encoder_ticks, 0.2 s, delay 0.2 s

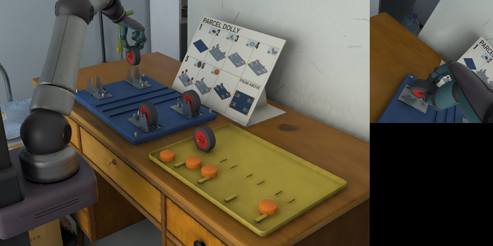R joints -44 47 8 47 -38 65 60, 583 461 158, 0 -1 -100, 100 -3 0, 20, tips 15 30 124, 24 65 125, 7 65 125, -10 43 56, -22 42 51. Torso joints 524. Base. Camera -258 -977 661, 54 71 -44, 80 -60 0
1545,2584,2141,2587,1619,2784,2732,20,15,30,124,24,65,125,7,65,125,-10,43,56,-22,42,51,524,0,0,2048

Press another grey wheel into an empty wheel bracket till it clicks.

1539,2596,2139,2577,1617,2781,2738,6,17,54,115,22,52,121,6,53,120,-10,43,56,-21,41,52,524,0,0,2048
